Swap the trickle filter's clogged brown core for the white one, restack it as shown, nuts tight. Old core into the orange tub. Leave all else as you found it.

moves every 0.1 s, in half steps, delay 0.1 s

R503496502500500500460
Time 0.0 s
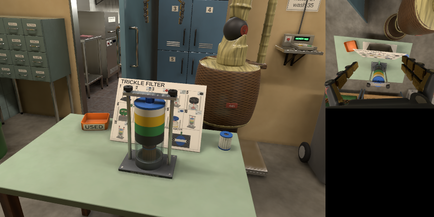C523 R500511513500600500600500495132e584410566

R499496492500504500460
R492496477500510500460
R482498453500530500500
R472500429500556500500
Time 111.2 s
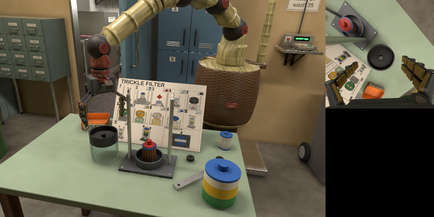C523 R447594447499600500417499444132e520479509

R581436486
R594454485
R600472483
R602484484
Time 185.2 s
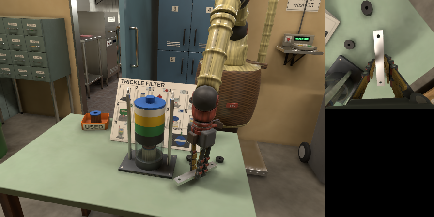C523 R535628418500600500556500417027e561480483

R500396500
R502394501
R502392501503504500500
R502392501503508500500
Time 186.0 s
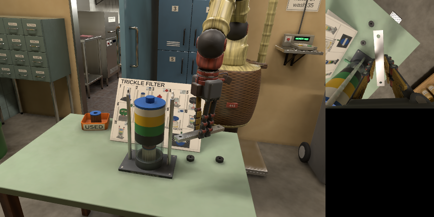C523 R534585418499600499546500411027e566452497

R471398514503528500500
R462402519502528501500
R448410525500528500500
R439422531500528500500
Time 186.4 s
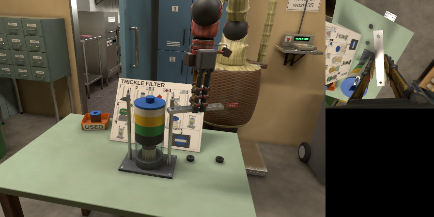C523 R528564421499600500526500404027e566442505

R426436536500528500500
R418450540502528501500
R414466542502528501500
R413480544502528501500
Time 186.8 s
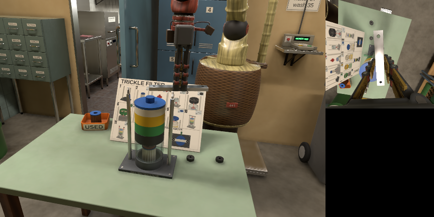C523 R512550429500600500505500400027e561438512

R418494543500526500500
R429506538500522500500
R455518525500514503500
R479524512500508503500
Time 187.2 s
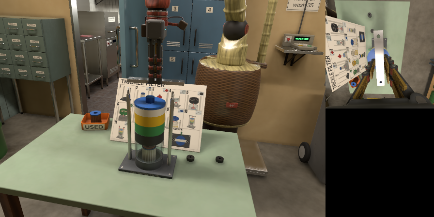C523 R494549437501600500486500401027e552439515

R497520505500504503500
R502512504499502502500
R503502502
R502498504
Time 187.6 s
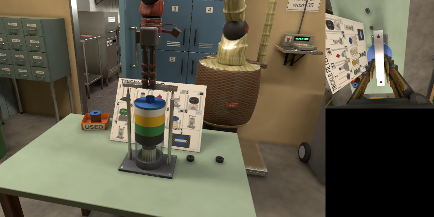C523 R491554439500600500482500402027e550441514

hold
hold
R502500501
R500508500
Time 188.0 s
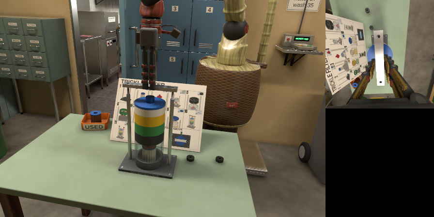C523 R491555439500600500482500402027e550441514

R499514502
R500518503
R500520503
R502522504
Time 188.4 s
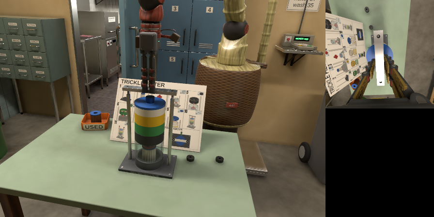C523 R490558439500600500482500402027e549443513

R502516504
R502510501
R502504501
hold
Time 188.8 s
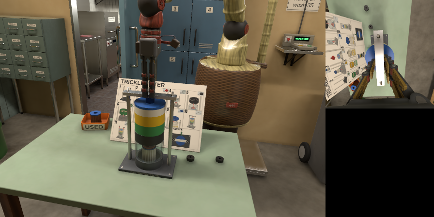C523 R490562439500600500482500402027e548445512

hold
R502500501500500500523
R502498501
hold
hold
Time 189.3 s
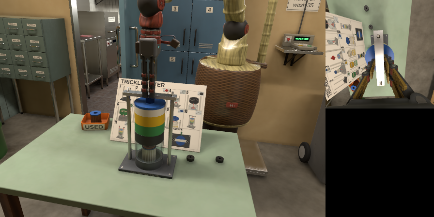C523 R490562439500600500482500402027e548445512

R502496504
hold
R505488503
R505482503
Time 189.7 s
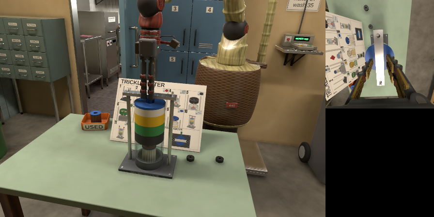C523 R490562439500600500482500402049e548445512

R508464503
R518452503500498500500
R550452506500492500500
R581464511500486500500
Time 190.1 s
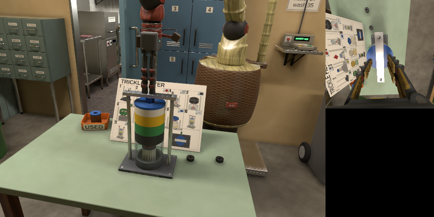C523 R492556439500600500482500402050e550441514

R600478514500478500500
R607492515501472498500
R606504513501468498500
R604512512501466498500
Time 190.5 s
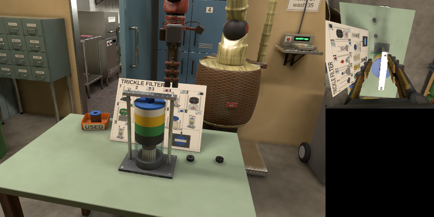C523 R512551441499600499498499400050e562433519

R604522512501466498500
R601532513500466500500
R596544514500466500500
R588554513501466498500
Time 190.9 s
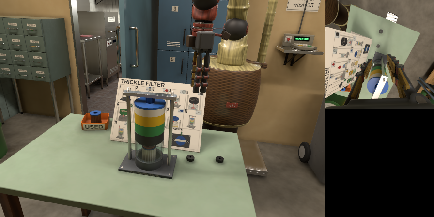C523 R534557443499600500523500403050e572429522

R580568512501466498500
R569578510500466497500
R557586509500466497500
R547590509498466499500
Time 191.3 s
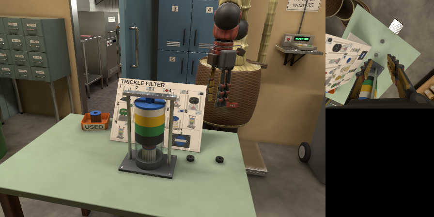C523 R552572445499600500548501412050e577432518

R540596509498466499500
R533598506498466499500
R524600505498466499500
R515602506498470499500
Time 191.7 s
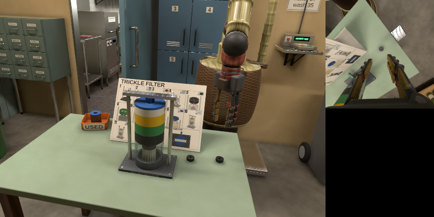C523 R561593446499600500569501427050e579442508

R509600504498476499500
R507598505498482499500
R503580502497490500500
R500560503
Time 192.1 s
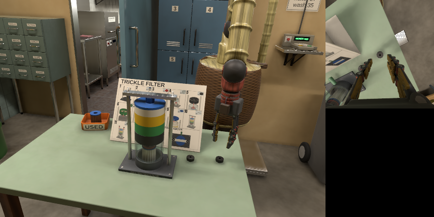C523 R564616446500600501581500442050e577456497

R497534500
R498518503500500500500
R499506502
hold
